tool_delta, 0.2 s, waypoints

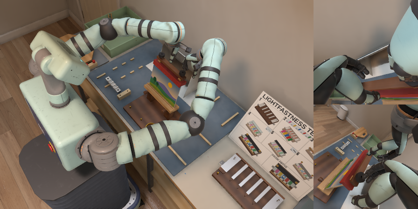R 151 834 773, -2 99 -12, -55 9 83, 41, tips 12 13 105, 18 67 105, 4 67 105. L 81 833 862, -17 98 -14, -31 -19 -93, 42, tips 13 -12 104, 17 -66 105, 3 -66 105. Base. Camera 1192, 1 81 58, 100 -1 0

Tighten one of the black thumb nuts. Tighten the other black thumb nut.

R500538509493513491501t500500500i500500501 L484491500500499473499t500500500i500501500 B500500500
